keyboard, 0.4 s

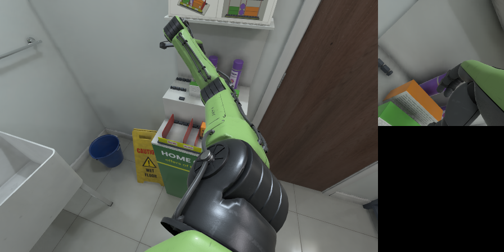R 46 357 725, 38 92 -1, 31 -12 94, 56, tips 15 11 124, 24 82 125, 6 82 125, -10 40 66. Base. Head -62 48. Camera 1518, 0 74 67, 100 0 0

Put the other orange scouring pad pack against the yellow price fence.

> d22 f11 w41 k3 j9 x1
